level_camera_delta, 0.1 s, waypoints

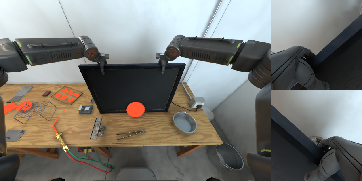R 168 328 516, 0 100 0, -3 0 100, 60, tips 12 3 105, 18 75 105, 4 75 105, -11 76 102, -23 77 91. L -203 329 507, -1 100 0, 3 0 -100, 60, tips 13 -3 104, 17 -76 105, 3 -76 105, -10 -76 102, -23 -76 91. Base. Head 0 46. Camera 1571, 0 72 70, 100 0 0

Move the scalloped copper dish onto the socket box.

R498467499500501500501t500500500i500500500m500500500r500500500l500501500 L499468499500500500499t500500500i500500500m500500500r500500500l500499500 B500500500 E499500
